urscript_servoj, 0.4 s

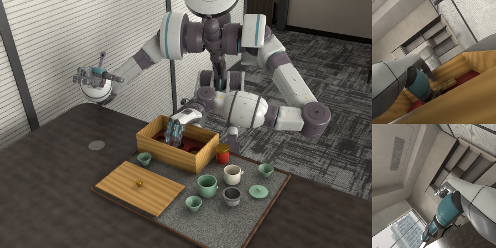R joints 47 49 9 128 45 -19 93, 705 -304 1150, 51 85 14, 75 -52 41, 119, tips 21 -14 152, 30 130 154, 6 130 155. L joints 100 35 -82 134 -4 -77 77, 663 -83 849, 57 -22 -79, -73 29 -62, 19, tips 22 -31 154, 23 -83 155, 9 -56 79. Torso joints 271. Camera 1836 263 1760, -81 -19 -55, -21 98 -4
servoj([0.8283, 0.8632, 0.1596, 2.2326, 0.7845, -0.3353, 1.6145]) # right
rq_move(0) # right
set_thumb([0.021, -0.014, 0.152]) # right
set_index([0.030, 0.130, 0.154]) # right
set_middle([0.006, 0.130, 0.155]) # right
servoj([1.7382, 0.6177, -1.4373, 2.3412, -0.0693, -1.3474, 1.3414]) # left
rq_move(215) # left
set_thumb([0.022, -0.031, 0.154]) # left
set_index([0.023, -0.083, 0.155]) # left
set_middle([0.009, -0.056, 0.079]) # left
set_torso([0.271])

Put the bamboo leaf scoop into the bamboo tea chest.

servoj([0.8254, 0.8633, 0.1590, 2.2313, 0.7848, -0.3323, 1.6133]) # right
servoj([1.8526, 0.5903, -1.3460, 2.3531, 0.2777, -1.4528, 1.2682]) # left
rq_move(218) # left
set_thumb([0.021, -0.032, 0.154]) # left
set_index([0.023, -0.085, 0.155]) # left
set_middle([0.009, -0.055, 0.086]) # left
set_torso([0.272])
